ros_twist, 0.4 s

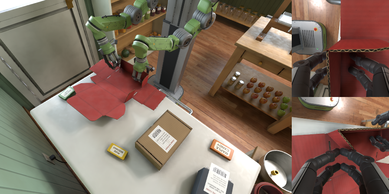R 530 -102 947, -1 44 -90, -2 90 44, 0, tips 18 -6 147, 18 6 147, -18 6 146, -18 -6 146. L 475 66 908, -3 0 -100, 100 1 -3, 35, tips 18 26 146, 18 -26 147, -18 -26 147, -18 26 146. Base. Camera 1011 468 1623, -49 -32 -81, -61 79 5

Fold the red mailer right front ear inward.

right_twist: {linear: {x: -0.072, y: 0.086, z: -0.034}, angular: {x: 0.16, y: 0.01, z: 0.01}}
right_gripper: {position: 0.000}
right_thumb: {thumb_x: 0.000, thumb_y: -0.002, thumb_z: 0.000}
right_index: {index_x: 0.000, index_y: 0.000, index_z: 0.000}
right_middle: {middle_x: 0.000, middle_y: 0.000, middle_z: 0.000}
right_ring: {ring_x: 0.000, ring_y: 0.000, ring_z: 0.000}
left_twist: {linear: {x: -0.001, y: 0.000, z: 0.000}, angular: {x: 0.00, y: 0.00, z: 0.00}}
left_gripper: {position: 0.040}
left_thumb: {thumb_x: 0.000, thumb_y: -0.003, thumb_z: 0.001}
left_index: {index_x: 0.000, index_y: 0.000, index_z: 0.000}
left_middle: {middle_x: 0.000, middle_y: 0.000, middle_z: 0.000}
left_ring: {ring_x: 0.000, ring_y: 0.000, ring_z: 0.000}
cmd_vel: {linear: {x: 0.000, y: 0.000}, angular: {z: 0.000}}
